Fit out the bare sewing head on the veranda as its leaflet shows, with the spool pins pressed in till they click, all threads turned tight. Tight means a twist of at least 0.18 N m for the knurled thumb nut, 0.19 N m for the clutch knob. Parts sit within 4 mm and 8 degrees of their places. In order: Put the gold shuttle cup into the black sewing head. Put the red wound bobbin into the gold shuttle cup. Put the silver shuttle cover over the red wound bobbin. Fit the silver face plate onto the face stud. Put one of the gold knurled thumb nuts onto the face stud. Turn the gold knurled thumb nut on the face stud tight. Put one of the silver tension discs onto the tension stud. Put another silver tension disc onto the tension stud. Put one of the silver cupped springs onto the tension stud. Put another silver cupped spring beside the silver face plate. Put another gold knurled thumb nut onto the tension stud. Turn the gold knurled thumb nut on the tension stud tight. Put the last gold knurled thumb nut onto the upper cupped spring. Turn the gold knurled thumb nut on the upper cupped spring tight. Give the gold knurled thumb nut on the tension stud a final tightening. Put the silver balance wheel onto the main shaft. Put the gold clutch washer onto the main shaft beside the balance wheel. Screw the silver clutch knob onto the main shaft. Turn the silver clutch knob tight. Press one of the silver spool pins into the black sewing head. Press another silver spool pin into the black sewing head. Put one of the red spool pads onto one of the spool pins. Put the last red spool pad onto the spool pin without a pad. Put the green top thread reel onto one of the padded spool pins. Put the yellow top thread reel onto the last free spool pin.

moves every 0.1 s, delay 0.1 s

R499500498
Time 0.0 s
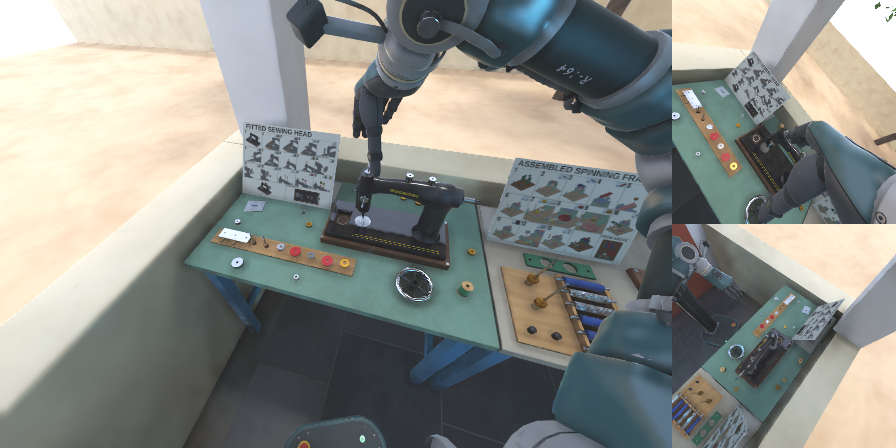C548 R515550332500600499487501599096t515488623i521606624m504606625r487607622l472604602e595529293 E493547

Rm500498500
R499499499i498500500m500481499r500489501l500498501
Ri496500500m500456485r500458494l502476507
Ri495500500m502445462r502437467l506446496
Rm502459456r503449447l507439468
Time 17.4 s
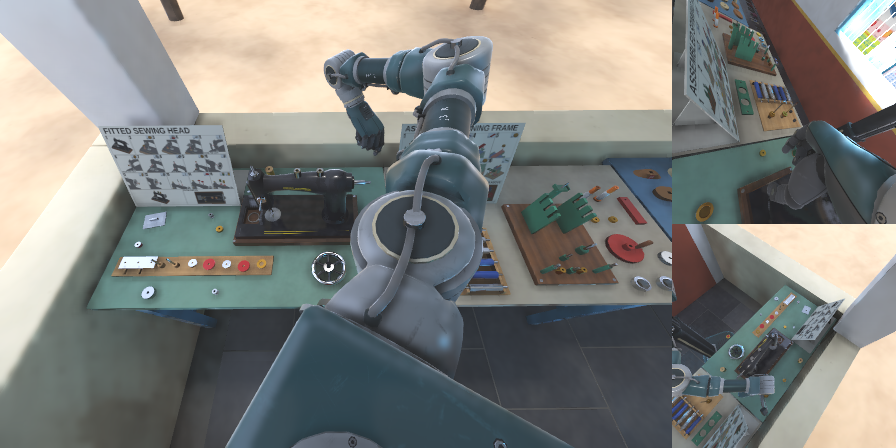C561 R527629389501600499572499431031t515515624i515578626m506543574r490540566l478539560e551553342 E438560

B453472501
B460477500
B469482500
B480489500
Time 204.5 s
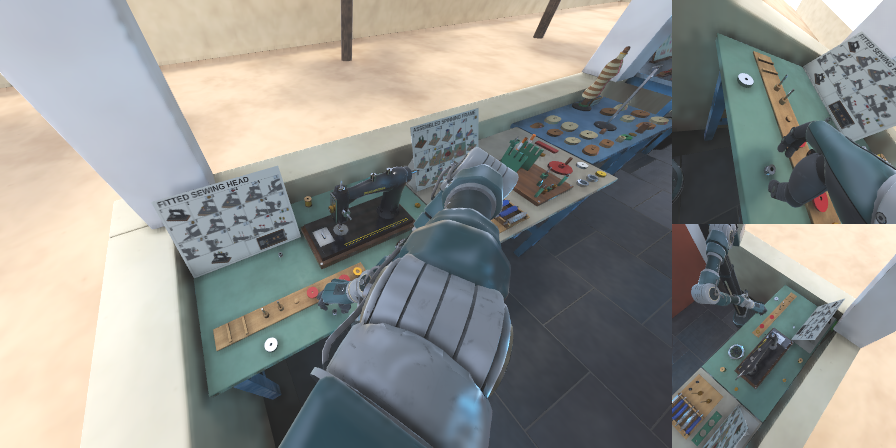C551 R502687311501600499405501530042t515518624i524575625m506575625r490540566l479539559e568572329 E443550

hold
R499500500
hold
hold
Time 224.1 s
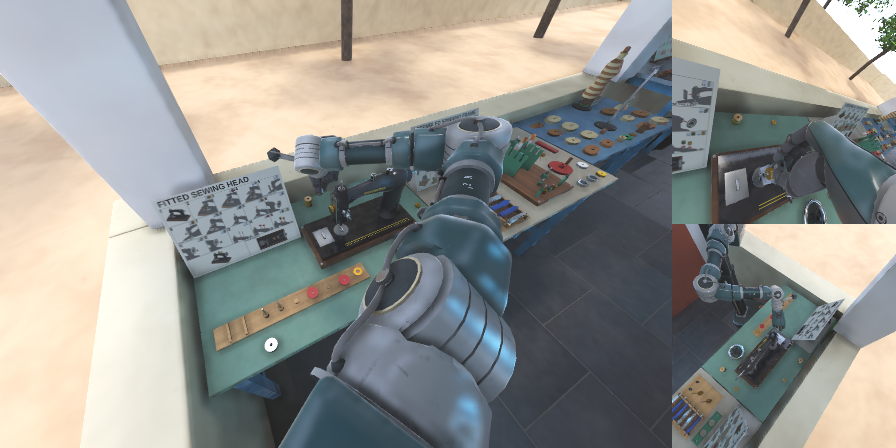C551 R494623385500600499531501595007t515535624i524556625m506557625r490542556l478542551e565556333 E443550

R530479511500518500500
R522492508500513500500
R513504504500508499500
R507510502500504499500
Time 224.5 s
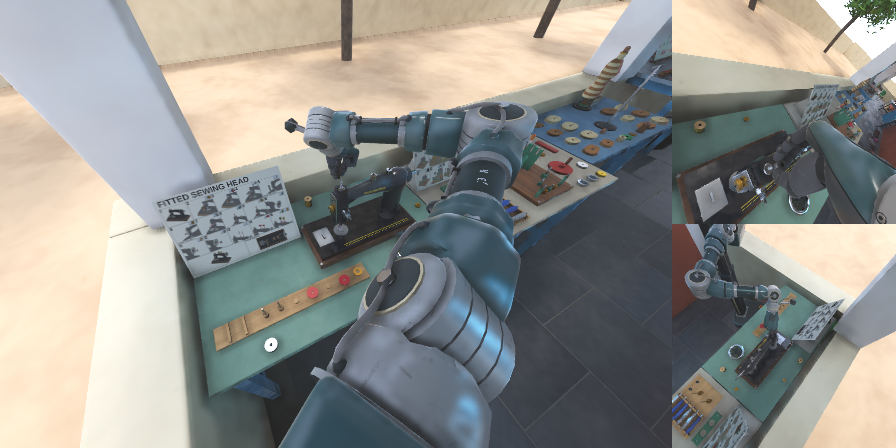C551 R505616390500600499552501585007t515535624i524556625m506557625r490542556l478542551e566553332 E443550

hold
hold
hold
R500499498
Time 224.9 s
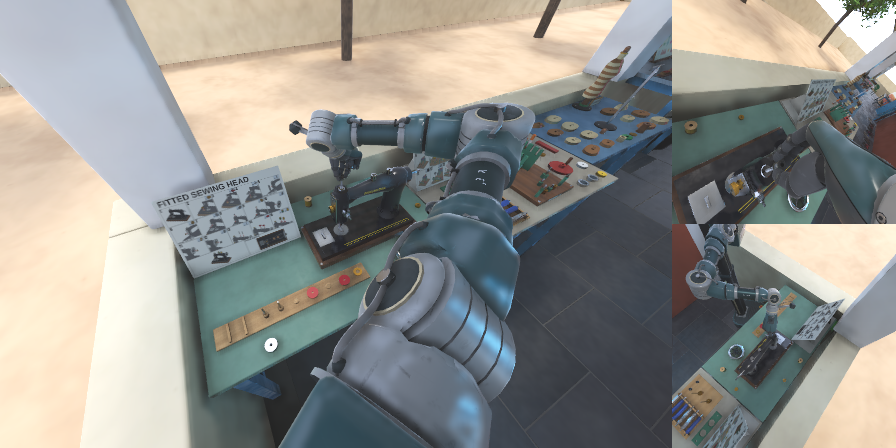C551 R506619390500600499554501584007t515535624i524556625m506557625r490542556l478542551e566553332 E443550

hold
hold
hold
hold
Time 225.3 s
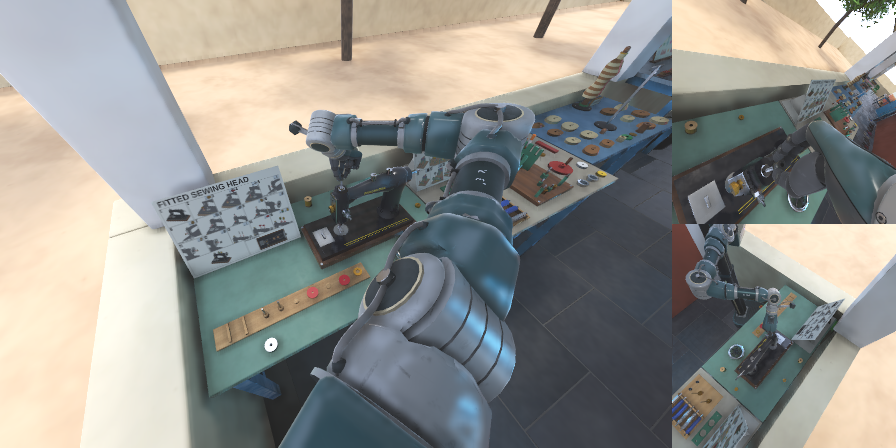C551 R506619390500600499554501584007t515535624i524556625m506557625r490542556l478542551e566553332 E443550

hold
hold
hold
hold
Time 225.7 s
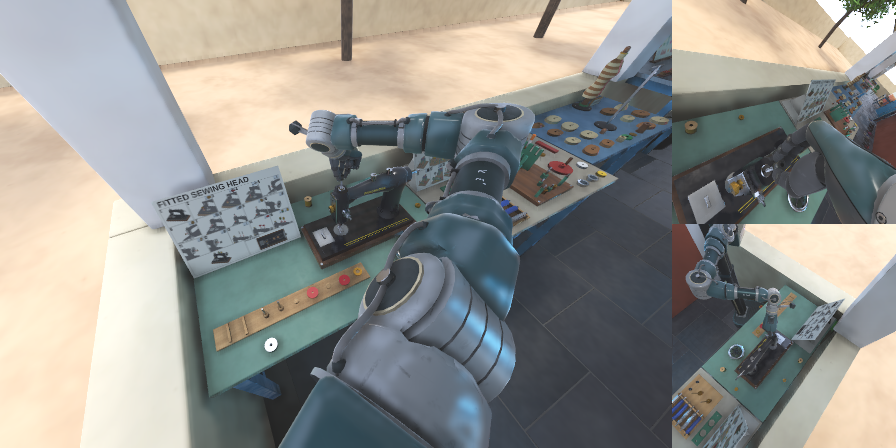C551 R506619390500600499554501584007t515535624i524556625m506557625r490542556l478542551e566553332 E443550

hold
hold
hold
hold
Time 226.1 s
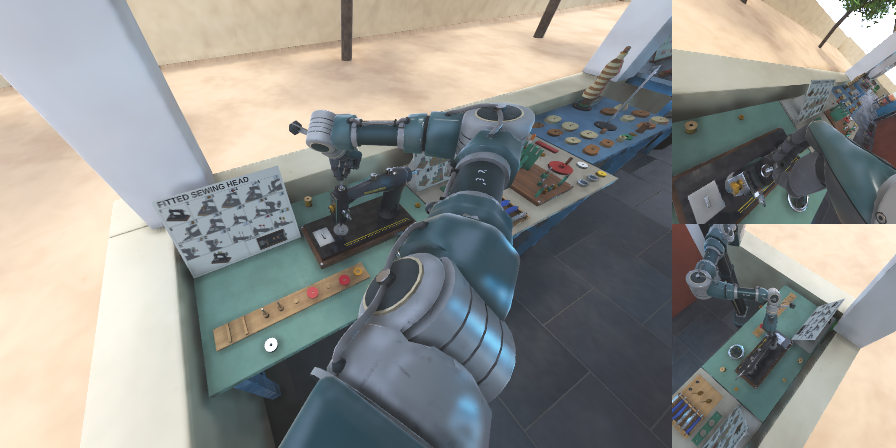C551 R506619390500600499554501584007t515535624i524556625m506557625r490542556l478542551e566553332 E443550

R500501498502500499500
R500502497504500498500
R499503497505500498500
R500502498505500498500
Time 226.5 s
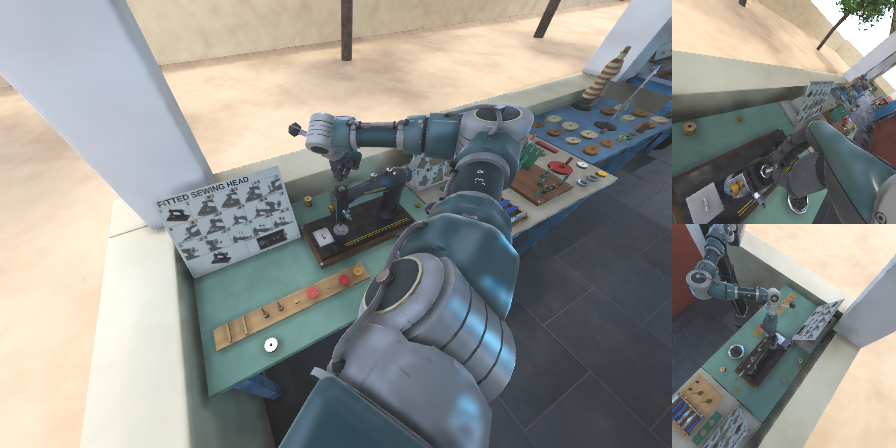C551 R506619390502600502554497584007t515535624i524556625m506557625r490542556l478542551e566554332 E443550

R500502498
R501502498
R501502498
R501502499
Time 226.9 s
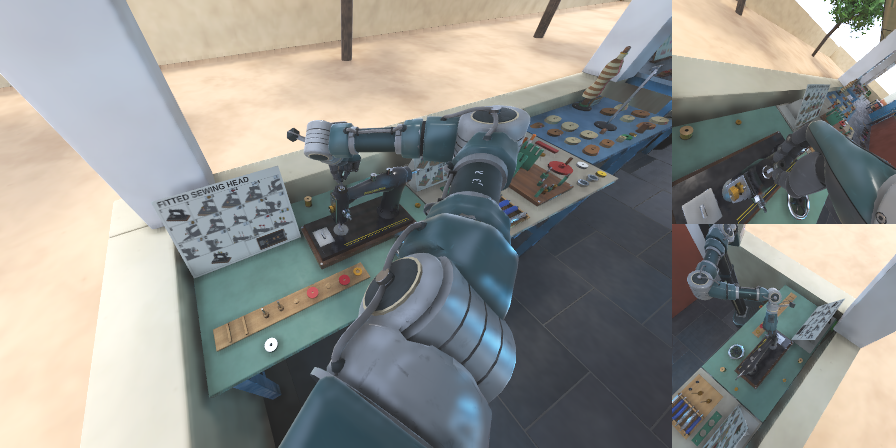C551 R506621390503600506554493584007t515535624i524556625m506557625r490542556l478542551e566554333 E443550

R500502499
R500502498
R500505498
R500508498
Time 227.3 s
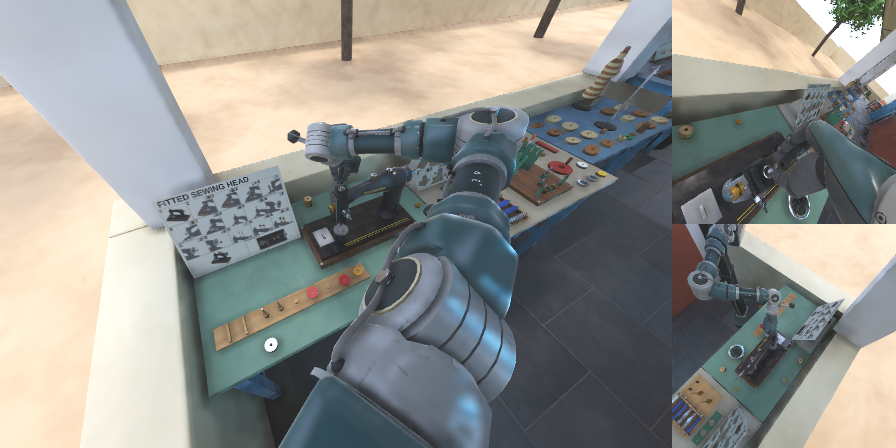C551 R506622390503600506554493584007t515535624i524556625m506557625r490542556l478542551e566555333 E443550

R500511498
R500512498
R500511498
R500509499
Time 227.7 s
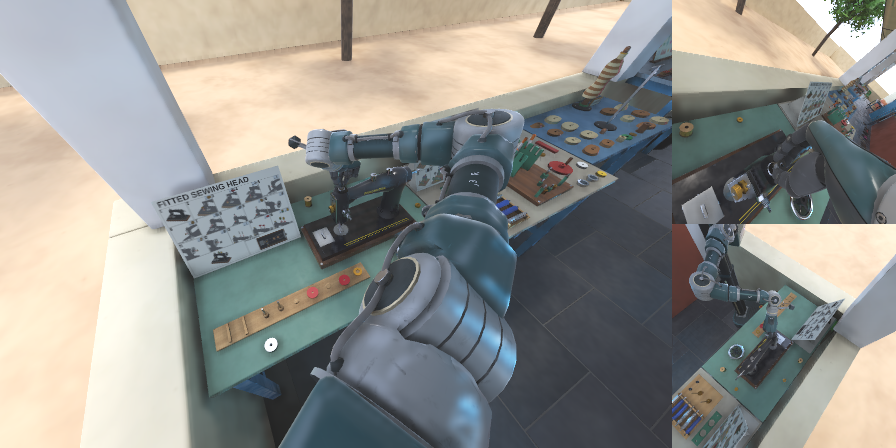C551 R506627390503600506554494584007t515535624i524556625m506557625r490542556l478542551e565557333 E443550

R500505499
hold
hold
hold
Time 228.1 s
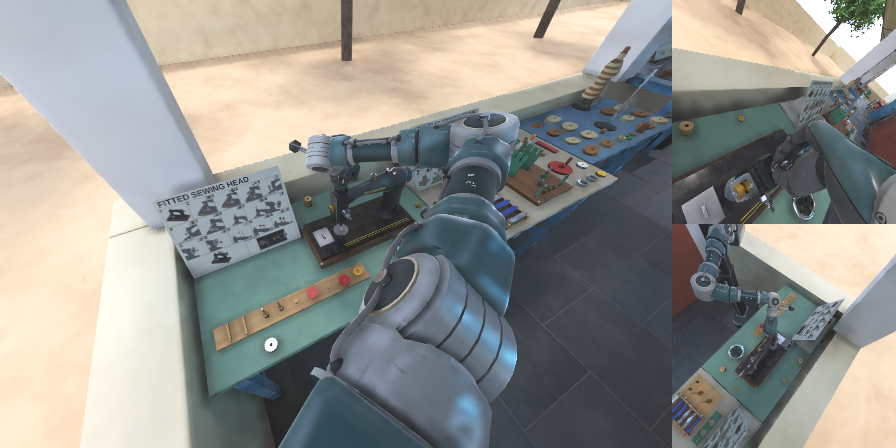C551 R506628391503600506554493584006t515535624i524556625m506557625r490542556l478542551e564557334 E443550

hold
hold
hold
hold
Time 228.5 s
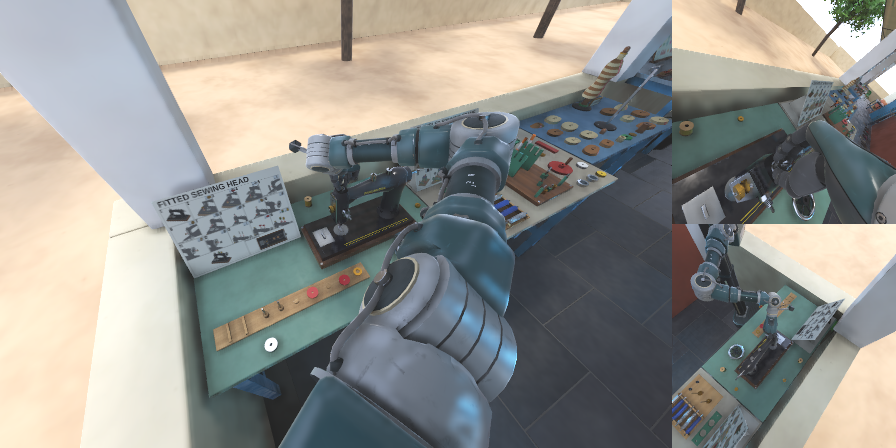C551 R506628391503600506554493584006t515535624i524556625m506557625r490542556l478542551e564557334 E443550

hold
hold
hold
hold
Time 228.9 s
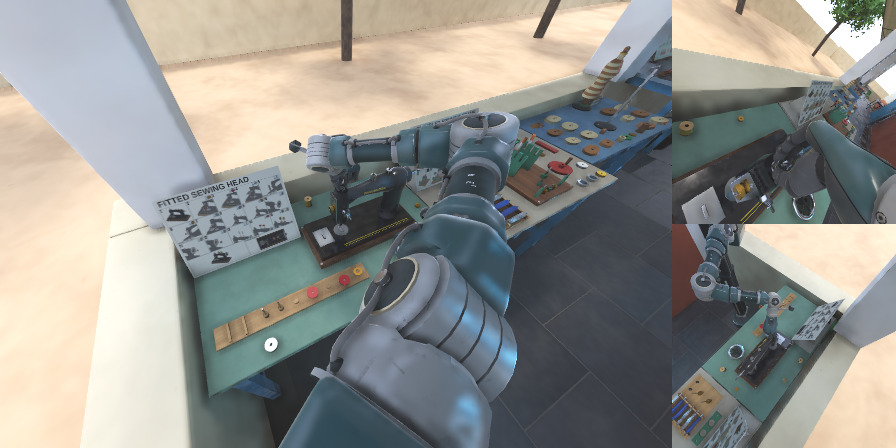C551 R506628391503600506554493584006t515535624i524556625m506557625r490542556l478542551e564557334 E443550

Rt500506498i499497499m500496498
R500500498t500501500i500499500m500499500
Rt500499500i500501500m500501500
Rt500499500i500502500m500502500
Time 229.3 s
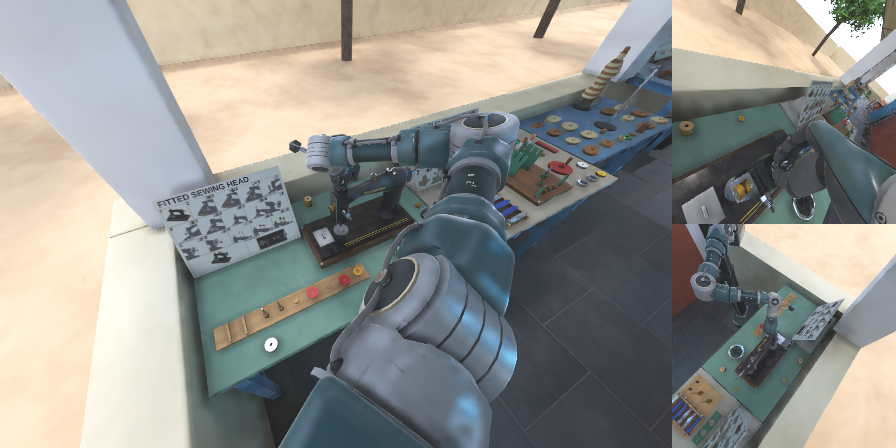C551 R506628391503600506554493584007t515534624i524556625m506557625r490542556l478542551e564557334 E443550

R500499498t500498500i500502500m500502500
R500497498t500498500i500503500m500503500
R500488498t500493500i500509500m500508500r500499502l500499501
R501478498t500488500i500514500m500513500r501497503l500498504
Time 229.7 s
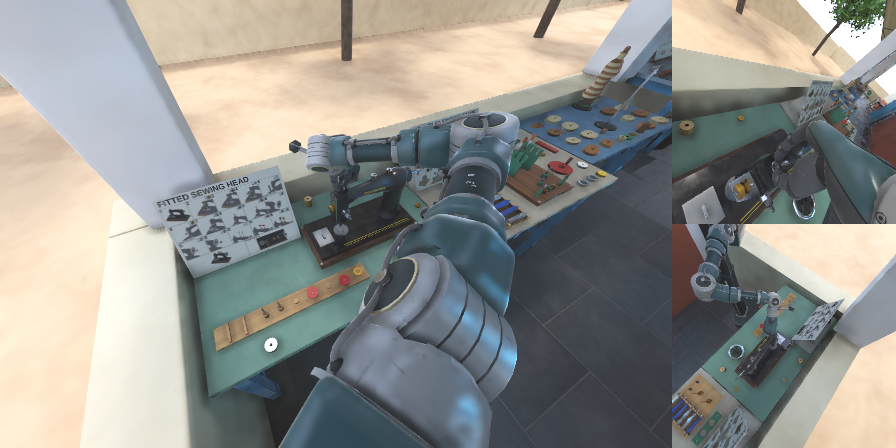C551 R506628390503600505554494584013t515532624i524560625m506560625r490542556l478542551e565557333 E443550

R501471498m500512500r500499506l500499503
R502471498t500494500m500507500r500499504l501499505
R505478499i499502500r500500503l501499504
R509486499r500500502l501499504
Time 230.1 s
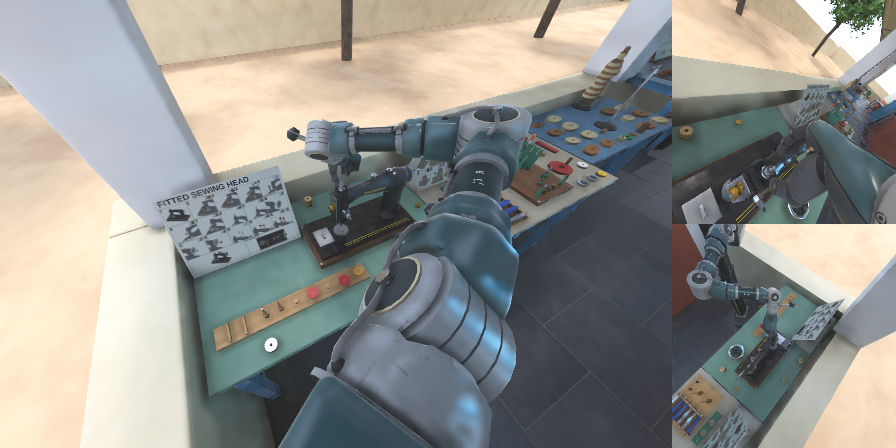C551 R507617390503600506554493584037t515521624i524573625m506573625r490540562l478540556e567552332 E443550

R510486499r500500502l500500502
R509483499r500500502l500500502
R505487498r500500502
Rr500500502
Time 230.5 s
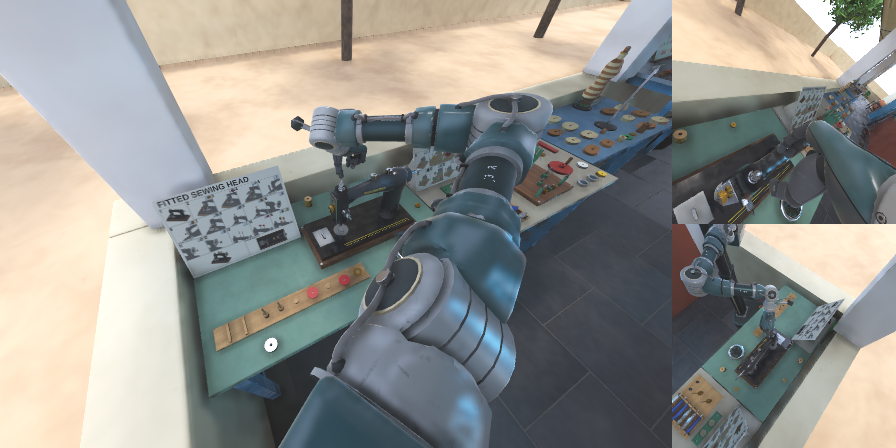C551 R510611391503600506554493584038t515520624i523573625m506573625r490540564l478539559e569548330 E443550

R500499499
hold
hold
hold
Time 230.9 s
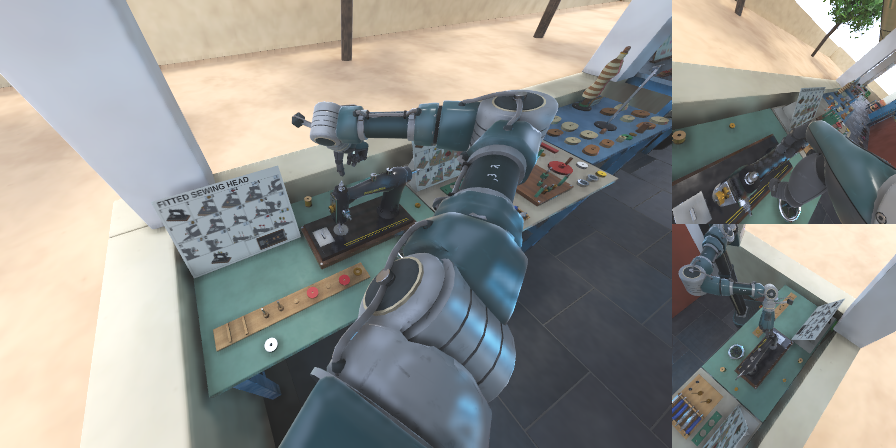C551 R510611391503600506554494584038t515520624i523573625m506573625r490540566l479539560e569548330 E443550

B500497504
B500489515
B500479530
B500470543
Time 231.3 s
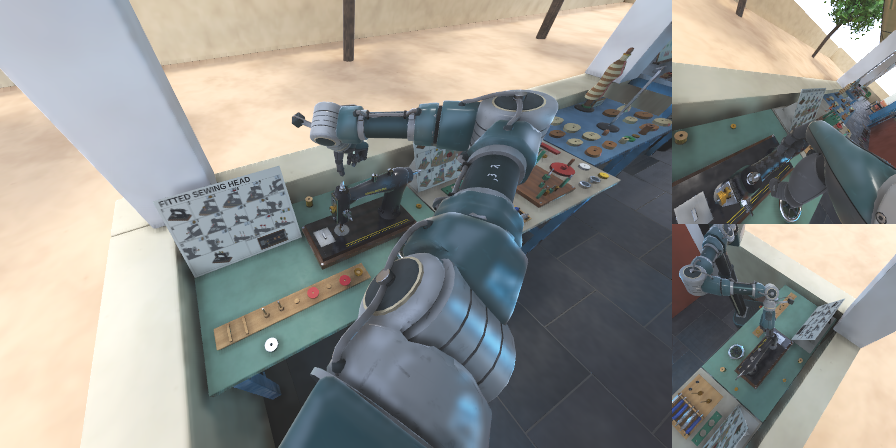C551 R510610391503600506554493584038t515520624i523573625m506573625r490540566l479539560e569548333 E443550

R501501501 B500463551
B500461554
B500462552
B500468546
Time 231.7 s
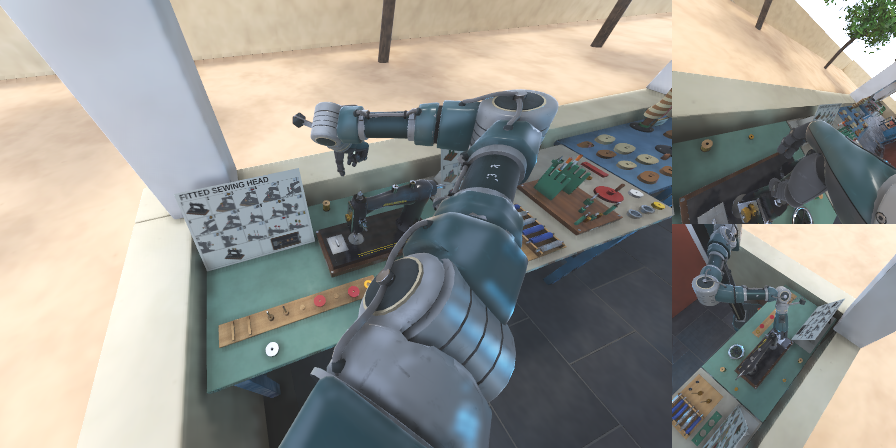C551 R510611391503600505554494584038t515520624i523573625m506573625r490540566l479539560e569548330 E443550

B500475535
B500485521
B500494509
B498494511
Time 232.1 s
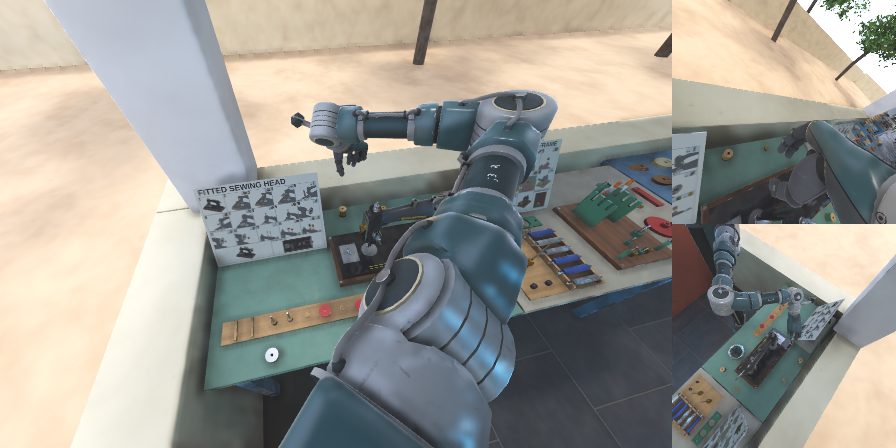C551 R510611390503600505554494584038t515520624i523573625m506573625r490540566l479539560e569548329 E443550

B496485522
B493474537
B491465548
B490460555
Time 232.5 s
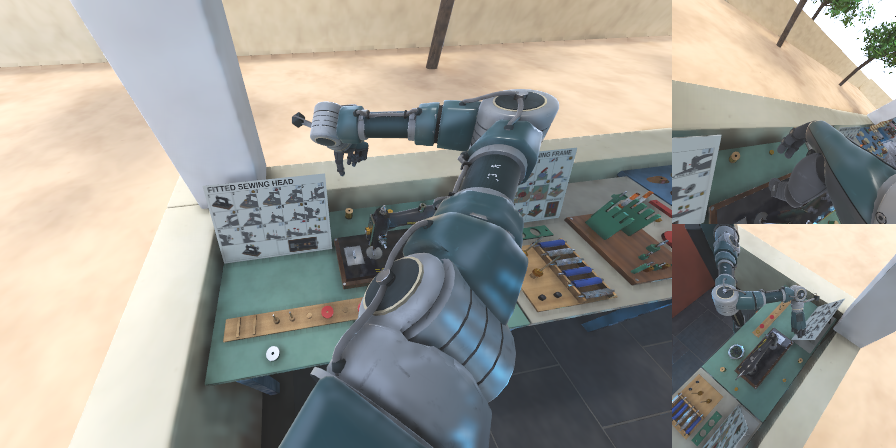C551 R511610391504600506554493584038t515520624i523573625m506573625r490540566l479539560e570548332 E443550

B490459557
B491462554
B492467548
B494473538
